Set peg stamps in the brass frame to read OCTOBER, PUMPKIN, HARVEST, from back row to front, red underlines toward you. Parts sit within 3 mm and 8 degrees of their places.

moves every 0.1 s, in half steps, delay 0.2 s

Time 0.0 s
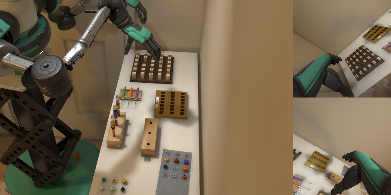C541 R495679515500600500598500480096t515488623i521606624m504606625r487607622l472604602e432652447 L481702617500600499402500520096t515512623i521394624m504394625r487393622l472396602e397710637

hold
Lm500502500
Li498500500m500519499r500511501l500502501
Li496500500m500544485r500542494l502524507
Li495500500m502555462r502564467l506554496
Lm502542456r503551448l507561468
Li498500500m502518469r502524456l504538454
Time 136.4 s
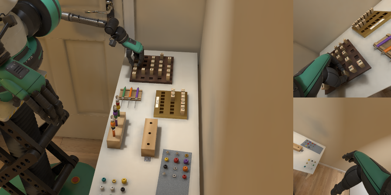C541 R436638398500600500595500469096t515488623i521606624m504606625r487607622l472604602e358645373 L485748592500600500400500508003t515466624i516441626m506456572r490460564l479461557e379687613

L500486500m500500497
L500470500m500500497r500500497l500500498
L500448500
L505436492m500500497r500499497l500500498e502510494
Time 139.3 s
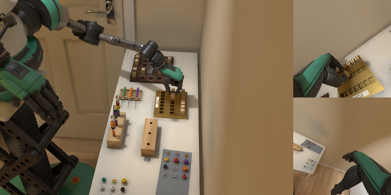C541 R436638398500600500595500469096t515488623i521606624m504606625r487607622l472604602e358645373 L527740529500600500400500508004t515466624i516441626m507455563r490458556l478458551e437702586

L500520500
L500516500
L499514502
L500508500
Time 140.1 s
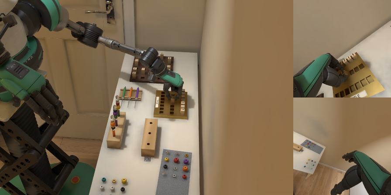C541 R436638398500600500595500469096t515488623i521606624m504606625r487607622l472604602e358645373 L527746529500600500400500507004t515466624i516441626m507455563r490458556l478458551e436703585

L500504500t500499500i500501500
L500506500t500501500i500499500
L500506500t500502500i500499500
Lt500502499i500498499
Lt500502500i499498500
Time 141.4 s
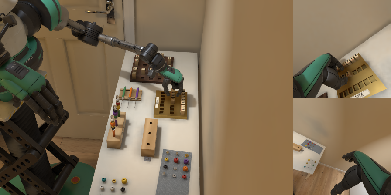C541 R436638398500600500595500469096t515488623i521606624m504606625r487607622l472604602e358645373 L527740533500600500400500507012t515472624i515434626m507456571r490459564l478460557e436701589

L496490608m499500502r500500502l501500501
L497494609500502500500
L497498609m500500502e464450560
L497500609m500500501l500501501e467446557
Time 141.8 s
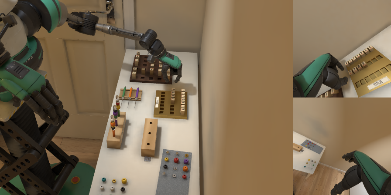C541 R436638398500600500595500469096t515488623i521606624m504606625r487607622l472604602e358645373 L526737554500600500400500508012t515472624i515435626m506456573r490459566l479460559e430694601

L497500609e466448550
L496504608500500500500
L498508598
L497516583
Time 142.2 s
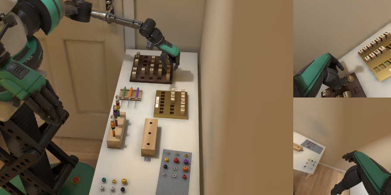C541 R436638398500600500595500469096t515488623i521606624m504606625r487607622l472604602e358645373 L526737576500600500400500508012t515472624i515435626m506457574r490460566l478461560e423683612

L498522556
L499522528
L499514509
hold
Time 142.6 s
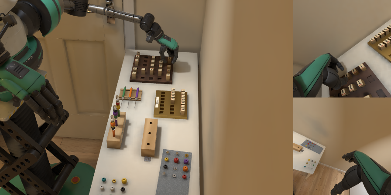C541 R436638398500600500595500469096t515488623i521606624m504606625r487607622l472604602e358645373 L525741588500600500400500508012t515472624i515435626m506457574r490460566l478461560e420681614

hold
hold
L500508500500502500500
L501516498
L500520500
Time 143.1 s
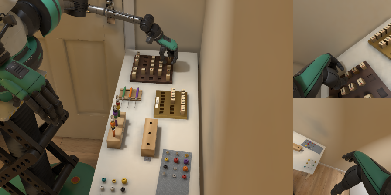C541 R436638398500600500595500469096t515488623i521606624m504606625r487607622l472604602e358645373 L525742589500600500400500509012t515472624i515435626m506457574r490460566l478461560e420681614

L498518499
L500516500
L500512500
L500508500
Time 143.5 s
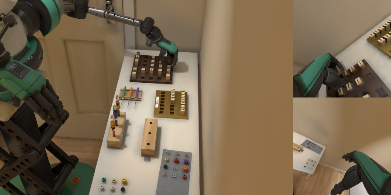C541 R436638398500600500595500469096t515488623i521606624m504606625r487607622l472604602e358645373 L525746589500600500400500509012t515472624i515435626m506457574r490460566l478461560e420683613

L500506500
hold
hold
hold
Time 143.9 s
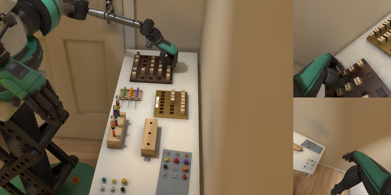C541 R436638398500600500595500469096t515488623i521606624m504606625r487607622l472604602e358645373 L525748589500600500400500509012t515472624i515435626m506457574r490460566l478461560e420684612

Lt501495500i501507500
hold
Lt500495500i501507500
Lt500498500i501505500
Lt500495499i501507498r500500499
Lt501490497i502512496m500500497r500500497l501499498
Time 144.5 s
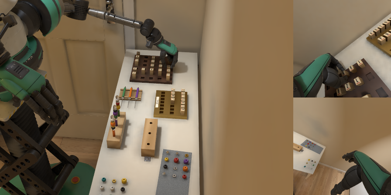C541 R436638398500600500595500469096t515488623i521606624m504606625r487607622l472604602e358645373 L525748589500600500400500509006t515469625i516440626m506457574r490460566l478461560e420684612

Lt501485495i502515494
Lm500500497r500500497l501499497
L498494499t501484495i502516494m500500497r500500497
L498484499m500500497l501500498
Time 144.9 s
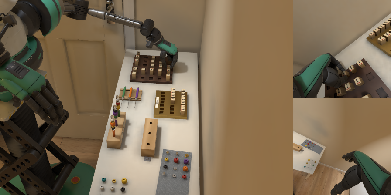C541 R436638398500600500595500469096t515488623i521606624m504606625r487607622l472604602e358645373 L525748589500600500400500509004t515468624i516442626m506456572r490459564l479460558e420684612

L500466500m500500497r500500497l500500498
L500444500
L501434484m500500497r500499497l500500498
L500442460
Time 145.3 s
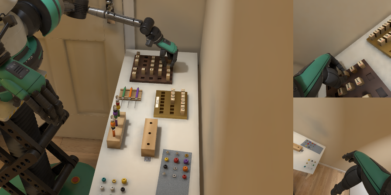C541 R436638398500600500595500469096t515488623i521606624m504606625r487607622l472604602e358645373 L525743589500600500400500509004t515468624i516442626m506456568r490460561l479460555e420681614

L502458430t502485495m500500497r500499497l500499498
L501476404
L501490390m500500497r500499498l500499498
L503498386
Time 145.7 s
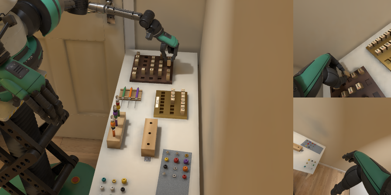C541 R436638398500600500595500469096t515488623i521606624m504606625r487607622l472604602e358645373 L525733579500600500400500509004t515468624i516442626m506456565r490459558l478459553e423680613

L503500386
L501500385
L501500385
L501502385
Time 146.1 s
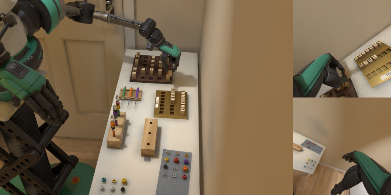C541 R436638398500600500595500469096t515488623i521606624m504606625r487607622l472604602e358645373 L526732555500600500400500509004t515468624i516442626m506456563r490458556l478459551e431690603

L503508391
L502516402
L501522427
L501526458
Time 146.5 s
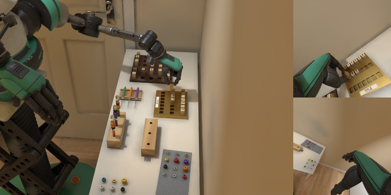C541 R436638398500600500595500469096t515488623i521606624m504606625r487607622l472604602e358645373 L526733532500600500400500509004t515468624i516442626m506456563r490458556l478459551e439698589

L499520483
hold
L500502500
hold
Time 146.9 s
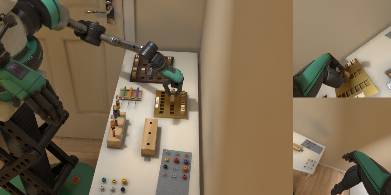C541 R436638398500600500595500469096t515488623i521606624m504606625r487607622l472604602e358645373 L526737524500600500400500509004t515468624i516442626m506456563r490458556l478459551e439701585

L500500500
L500504500500498500500
L502514501500494500500
L503524502
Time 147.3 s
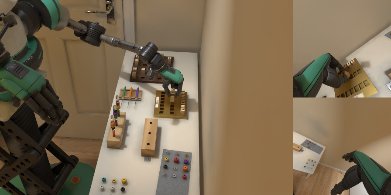C541 R436638398500600500595500469096t515488623i521606624m504606625r487607622l472604602e358645373 L526738524500600500400500509004t515468624i516442626m506456563r490458556l478459551e439701584

L502528501
L500526500
L500522500
L500518500
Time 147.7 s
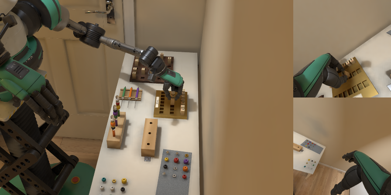C541 R436638398500600500595500469096t515488623i521606624m504606625r487607622l472604602e358645373 L527743524500600500400500507004t515468624i516442626m506456563r490458556l478459551e439702583

L500514500
L500510500
Lt503485496i503515495m500499500r500499499l500499500
L500502500
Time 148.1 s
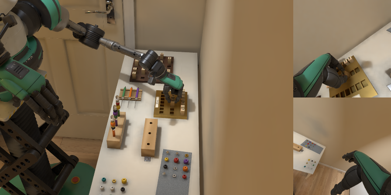C541 R436638398500600500595500469096t515488623i521606624m504606625r487607622l472604602e358645373 L527746524500600500400500507004t515468624i516442626m506456563r490458556l478459551e438703583

hold
hold
L500502500t501492498i500508497
L500506500t499500500i499500500
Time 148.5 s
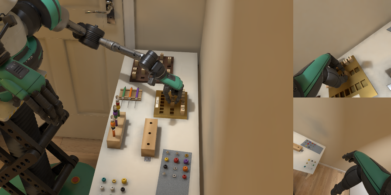C541 R436638398500600500595500469096t515488623i521606624m504606625r487607622l472604602e358645373 L527746524500600500400500507004t516468624i517442626m506455563r490457556l478458551e438703583

L500508500t500501500i500499500
L500506500t500502500i500499500
Lt500502500i500498500
Lt500502500i500497500
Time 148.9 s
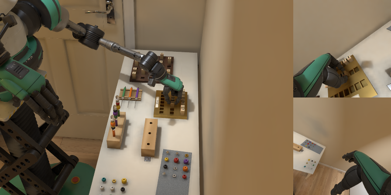C541 R436638398500600500595500469096t515488623i521606624m504606625r487607622l472604602e358645373 L527748524500600500400500507007t515470625i516440626m506455563r490457556l478458551e438704583

L500498500t500504499i499493499m500502503r500502504l501502502
L500494500t500502500i499495499m500501503l500501503
L500482500t500500499m500501507r500502507l501502505
L501468503t500499500l500501503
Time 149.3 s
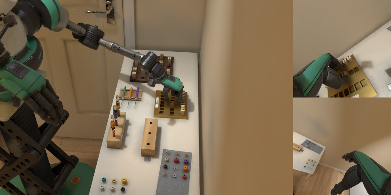C541 R436638398500600500595500469096t515488623i521606624m504606625r487607622l472604602e358645373 L527748524500600500400500507013t515473624i516435625m506456565r490459559l478459553e438704583

L498458518r500500504
L495456537i500501500m500500502r500500502l500500502
L495466568m500500502r500500502
L494480593m500500502r500500502e475464569
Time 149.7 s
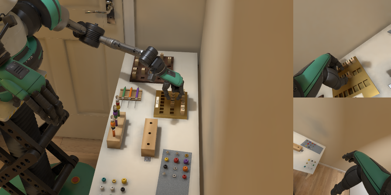C541 R436638398500600500595500469096t515488623i521606624m504606625r487607622l472604602e358645373 L527740527500600500400500507012t515472624i515434625m506457570r490459564l478460556e438701586

L492490606500502500500m500500502l500500502
L493496609m500500502
L493498609500502500500m500500502
L492502606500502500500l501501501
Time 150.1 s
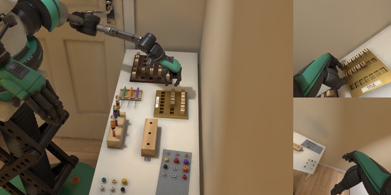C541 R436638398500600500595500469096t515488623i521606624m504606625r487607622l472604602e358645373 L525738548501600500400501507012t515472624i515435625m507457573r490460566l478460559e431693600

L493508597
L495516582500502500500
L496520554
L498520529
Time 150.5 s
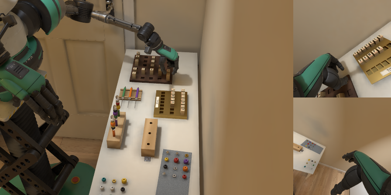C541 R436638398500600500595500469096t515488623i521606624m504606625r487607622l472604602e358645373 L524739568501600500400501509012t515472624i515435625m507457574r490460566l479461560e424684611

L498512511
hold
L500500500
L500500500
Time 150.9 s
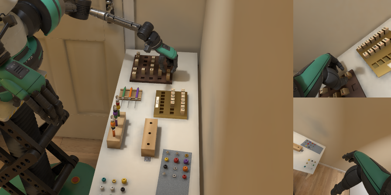C541 R436638398500600500595500469096t515488623i521606624m504606625r487607622l472604602e358645373 L523742572501600500400501509012t515472624i515435625m507457574r490460566l479461560e423683612

L500502500
L500508500
L500514500
L500518500
L500520500
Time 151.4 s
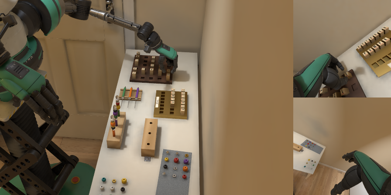C541 R436638398500600500595500469096t515488623i521606624m504606625r487607622l472604602e358645373 L524743572501600500400501509012t515472624i515435625m507457574r490460566l479461560e423684611

L500516500
L500512500
L500508500
L498506499
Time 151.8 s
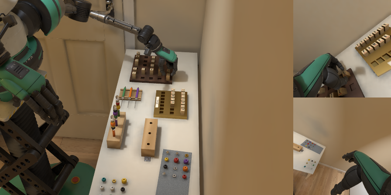C541 R436638398500600500595500469096t515488623i521606624m504606625r487607622l472604602e358645373 L524747572500600500400500509012t515472624i515435625m507457574r490460566l479461560e423686610

hold
hold
hold
Lt500496500i500505500
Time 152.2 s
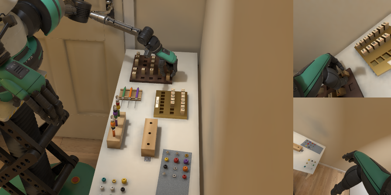C541 R436638398500600500595500469096t515488623i521606624m504606625r487607622l472604602e358645373 L523748571501600500400501509012t515472624i515435625m507457574r490460566l479461560e423686610

hold
Lt500496500i500505500
Lt500496500i501505500
Lt500496500i501506500
Lt500497499i501504498
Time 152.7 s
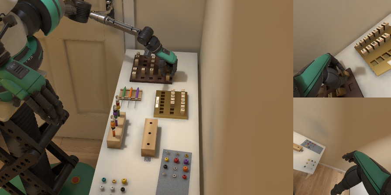C541 R436638398500600500595500469096t515488623i521606624m504606625r487607622l472604602e358645373 L523748571501600500400501509005t515468624i516439626m507457574r490460566l479461560e423686610

Lt500492497i501509496m500500498r500500498l500499498
Lt501486495i502513494m500500497r500500497l501500497
L500494500m500500497l501500497
L500484500m500500497r500500497l501500497
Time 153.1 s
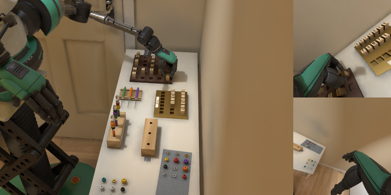C541 R436638398500600500595500469096t515488623i521606624m504606625r487607622l472604602e358645373 L523748571501600500400501509004t515468624i516441625m507457572r490460564l479461558e423686610

L500466500i502512496m500500497r500500497
L500444500m500500497l500500498
L501436484t502487496m500500497r500500497l500500498
L502446459
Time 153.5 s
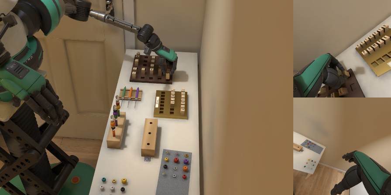C541 R436638398500600500595500469096t515488623i521606624m504606625r487607622l472604602e358645373 L524741572501600500400501509003t515467624i516441625m507457569r491460561l479461555e423683612

L503464431m500500497r500499497l500499498
L505480406499500502500
L506492390m500500497l500499498
L504496384m500499498r499499498
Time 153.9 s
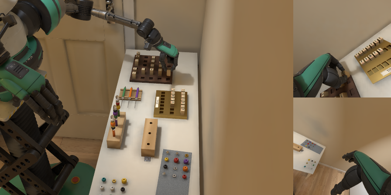C541 R436638398500600500595500469096t515488623i521606624m504606625r487607622l472604602e358645373 L524733559500600500400500509003t515467624i516441625m507456566r491459558l479460553e428686608

L504500384
L506502386500498500500
L504506392m500499499r500498499l500499500
L504512401
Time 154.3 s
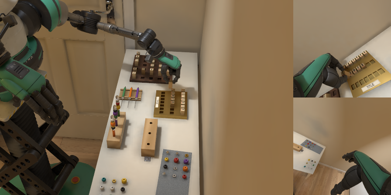C541 R436638398500600500595500469096t515488623i521606624m504606625r487607622l472604602e358645373 L525733535500600500400500509004t515467624i516441625m507455564r490458556l479459551e437696594

L502520426
L502522456
L502518482
L500510496
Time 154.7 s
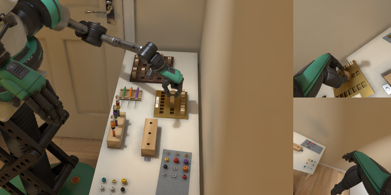C541 R436638398500600500595500469096t515488623i521606624m504606625r487607622l472604602e358645373 L526736519500600500400500508004t515467624i516441625m507455563r490457556l478458551e441701582

hold
hold
hold
L499508502500498500500
L499520502
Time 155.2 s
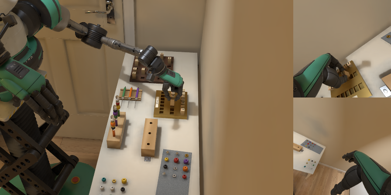C541 R436638398500600500595500469096t515488623i521606624m504606625r487607622l472604602e358645373 L526738519500600500400500508004t515467624i516441625m507455563r490457556l478458551e441702581

L499528502500498500500
L500528500
L500524500
L500520500
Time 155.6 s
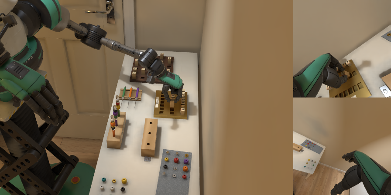C541 R436638398500600500595500469096t515488623i521606624m504606625r487607622l472604602e358645373 L526742519500600500400500507004t515467624i516441625m507455563r490457556l478458551e440703581

L500516500
L500514500
L500508500
hold
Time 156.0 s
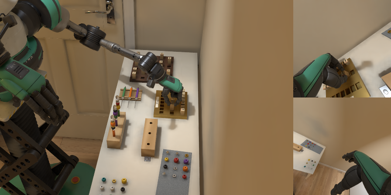C541 R436638398500600500595500469096t515488623i521606624m504606625r487607622l472604602e358645373 L526746519500600500400500507004t515467624i516441625m507455563r490457556l478458551e439704580

hold
L500502500t502490497i501509497
L500506500t500497499i500503499
L500508500t500501500i500499500
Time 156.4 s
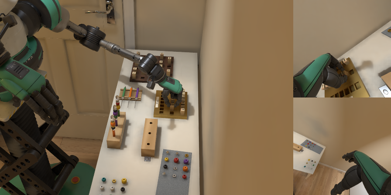C541 R436638398500600500595500469096t515488623i521606624m504606625r487607622l472604602e358645373 L526747519500600500400500507004t515467624i516441625m507455563r490457556l478458551e439704580

Lt500501500i500499500
L500502500t500502500i500498500
Lt500502500i500498500
Lt500504500i500496500
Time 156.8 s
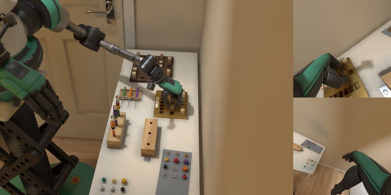C541 R436638398500600500595500469096t515488623i521606624m504606625r487607622l472604602e358645373 L526748519500600500400500507007t515469624i516439625m507455563r490457556l478458551e439704580

L500494500t500503500i500496500m500500502r500501502l500501501
L500480500i500496500m500502506r500504503l500501504
L500464504m500500506r500501505l500501503
L493452519500508500500t500501500i499498500m499500506r500501503l501501505e501478532
